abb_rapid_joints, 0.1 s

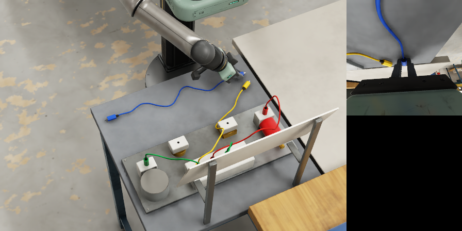R joints 75 73 79 110 141 -57 107, 489 -49 16, 1 62 -78, -100 1 0, 14. Torso joints 476. Camera 1526 -732 1566, -52 22 -83, 40 92 0
MoveAbsJ [74.7,73.1,79.2,110.4,140.6,-57.3,106.8], vmax, fine, tool0;
g_MoveTo 13.6;
Set_torso [476.2];

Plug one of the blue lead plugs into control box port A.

MoveAbsJ [74.8,72.7,79.6,110.4,141.1,-57.7,106.9], vmax, fine, tool0;
g_MoveTo 0.0;
